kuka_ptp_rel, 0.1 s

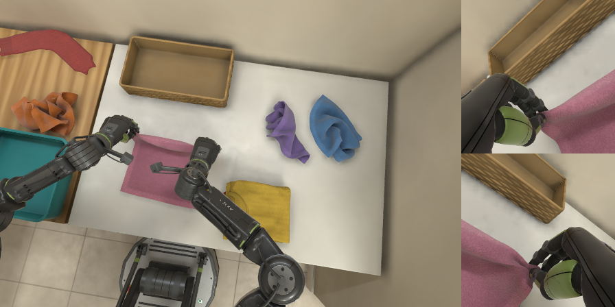R joints 91 37 -102 96 50 -64 78, 590 -156 74, 5 1 -100, 99 -10 5, 0, tips 17 48 121, 22 61 126, 3 54 125, -12 51 121, -27 53 109. L joints 71 27 -72 85 42 -70 53, 618 88 77, 5 -3 -100, -99 10 -5, 0, tips 17 -50 120, 23 -60 127, 5 -54 124, -12 -49 122, -27 -51 109. Torso joints 348. Base. Camera 445 -270 897, 19 3 -98, 15 -99 0

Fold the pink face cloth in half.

R: PTP_REL {A1 0.52, A2 1.01, A3 0.23, A4 2.49, A5 -0.59, A6 -1.03, A7 1.31}
L: PTP_REL {A1 0.13, A2 1.29, A3 0.16, A4 2.91, A5 -0.24, A6 -0.90, A7 1.35}
SET_torso({t1 -1.1})
